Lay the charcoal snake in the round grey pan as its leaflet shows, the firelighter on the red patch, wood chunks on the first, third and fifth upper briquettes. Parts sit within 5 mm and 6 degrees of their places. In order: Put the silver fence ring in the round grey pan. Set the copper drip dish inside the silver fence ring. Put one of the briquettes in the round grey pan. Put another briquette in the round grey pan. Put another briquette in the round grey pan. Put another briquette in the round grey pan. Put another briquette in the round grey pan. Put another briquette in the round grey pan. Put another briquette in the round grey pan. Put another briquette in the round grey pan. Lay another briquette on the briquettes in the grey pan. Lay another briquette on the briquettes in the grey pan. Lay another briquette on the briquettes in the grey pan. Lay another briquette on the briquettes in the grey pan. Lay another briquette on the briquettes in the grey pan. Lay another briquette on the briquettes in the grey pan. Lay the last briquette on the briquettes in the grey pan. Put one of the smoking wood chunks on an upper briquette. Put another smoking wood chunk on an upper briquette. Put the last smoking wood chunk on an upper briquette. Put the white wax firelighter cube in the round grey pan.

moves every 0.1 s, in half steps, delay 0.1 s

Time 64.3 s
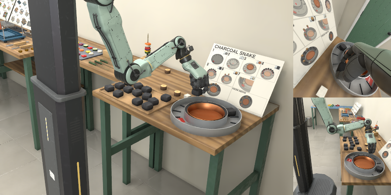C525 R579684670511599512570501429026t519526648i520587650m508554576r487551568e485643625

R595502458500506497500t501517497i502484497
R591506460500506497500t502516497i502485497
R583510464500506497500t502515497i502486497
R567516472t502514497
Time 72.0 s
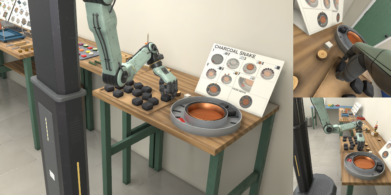C525 R534699684500600500577500437025t520525649i520587650m508553587r487549577e468648623

R501490498m500500496r500500497
R501474498t502520496i502481496m500500496r500500497
R514462495500498500500t501519496i502483496m500500496r500501497
R533456492500496500500t501517497i502484497m500500496r500501497
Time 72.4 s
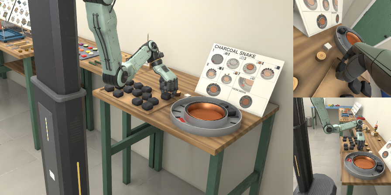C525 R535694683500600500578500437026t520525649i520586650m508553581r487549573e469648623

R557458487500494500500t501516497i502485497r500501497
R578468480498490499500t501515497i501486497m500500497r500501497
R595480475498488499500t501514497i501487497m500501497r500501497
R602490472500486500500t501513498i501488498r500501498
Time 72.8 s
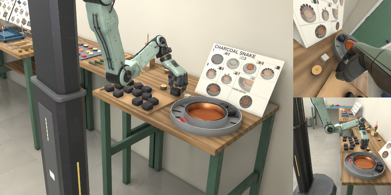C525 R548687680500600500581500442026t519525649i519586650m508553578r487550569e472647624

R603496473500482500500r500501499
R603498473500482497500t501514498
R602500472500484497500
R600500474501484498500t501512498
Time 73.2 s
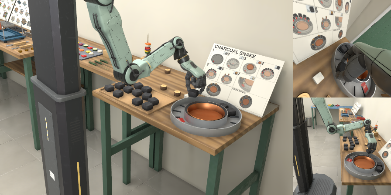C525 R574686673499600499589501454026t519525649i519587650m508554576r487551568e484644625

R588504477502486497500i502488498
R573508481501490496500t501511498i502489498
R552512486t500510498
R530516492501498498500i501490498
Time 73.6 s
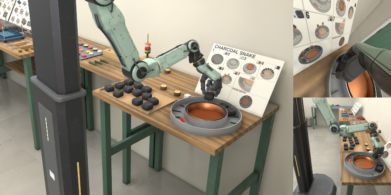C525 R590688668499600500592501461026t520525649i520587650m508554576r487552568e491641625

R514514498i501489498
Rt501513498i501488498
Rt501514498i502487498
Rt501515497
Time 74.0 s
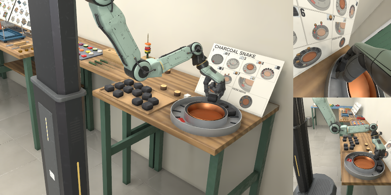C525 R593690668500600500592501461027t519525649i519587650m508554576r487552568e493640625

Rt501514497
R500508500t501512498i501488498
R499522502498498499500
R499530502t501511498i501488498
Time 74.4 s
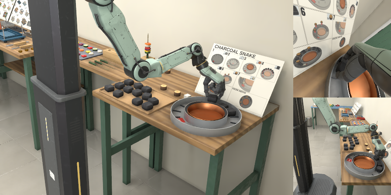C525 R593692668500600500592500462026t519525649i519587650m508554576r487552568e493640625

R500532500i502489498
R500526500t501511498
R500518500
R500510500
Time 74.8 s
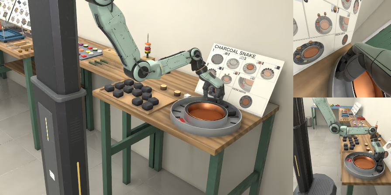C525 R593698668500600499592500462026t519525649i520587650m508554576r487552568e493640625

hold
R500502500t501513498i501488498
hold
hold
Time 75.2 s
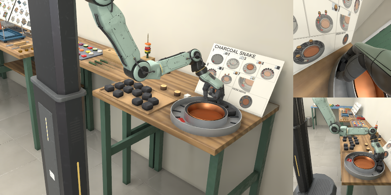C525 R593698668500600500592500462026t519525649i520587650m508554576r487552568e493640625

Rt500506499i501494499
Rt500499500i501500500
hold
Rt500499500i500501500
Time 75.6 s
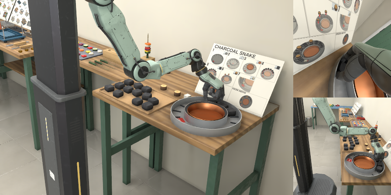C525 R593699668500600500592500462029t519524649i520588650m508554576r487552568e493640625

hold
Rt500499500i500501500
R500490500t500498500i500502500
R498474499
R493462503i500501500m500499502r500499502
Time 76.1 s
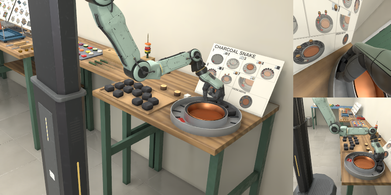C525 R593698668500600500592500462030t519523649i520590650m508554576r487552568e493640625

R487458508500498500500m500499507r500498506
R471462516500496500500t501501500i500499500m500498509r500499506
R447468529500492500500t500501500m500499509r500499507
R427476539500486500500m500500506r500499506
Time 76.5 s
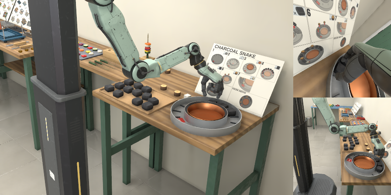C525 R589689670501600500593499463031t519522649i520591650m508552582r487550573e491641625

R414486544499482502500m500501504r500499505
R406494548499480502500r500499503
R405500550499478502500m500500502
R406502551500476500500
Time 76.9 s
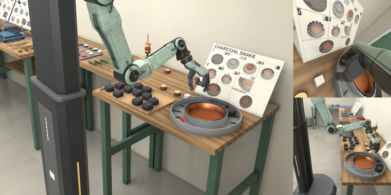C525 R568685681501600499597499477030t519522649i520590650m508553589r487548579e477646622

R406502551502474501500
R405502550500474503500
R405502550500474503500
R405502550500472503500
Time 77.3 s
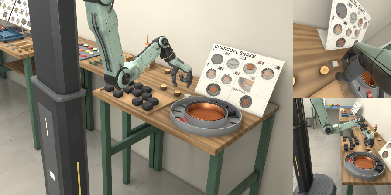C525 R550686690501600500600498494030t519522649i520590650m508552590r487548580e470648619

R405502550500472503500
R406502551500472503500
R406502551500474503500
R406502551502476501500
